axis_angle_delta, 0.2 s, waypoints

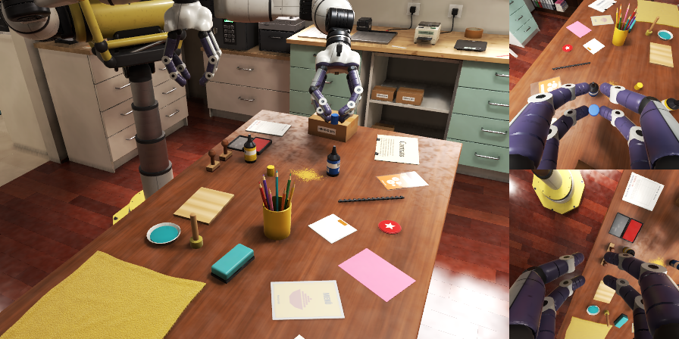R 684 3 299, 0 0 -100, 58 81 0, 42, tips 29 -34 234, 29 34 234, -29 34 234, -29 -34 234. L 980 366 184, 52 -43 -74, -64 -77 0, 20, tips 29 24 233, 29 -21 232, -29 -23 234, -29 23 234. Camera 1994 -514 739, -76 42 -50, 50 86 -3

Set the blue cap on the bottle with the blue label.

right position: 0.0 0.0 0.0; rotation: -0.87 0.48 0.08 0.2; gripper: 4.2; index: 0.0 0.0 0.0; middle: 0.0 0.0 0.0; ring: 0.0 0.0 0.0
left position: -0.2 0.5 -0.6; rotation: -0.02 0.88 -0.48 0.6; gripper: 0.0; thumb: 0.0 -2.2 -0.9; index: 0.0 3.0 -1.4; middle: 0.0 3.4 -1.7; ring: 0.0 -3.4 -1.7
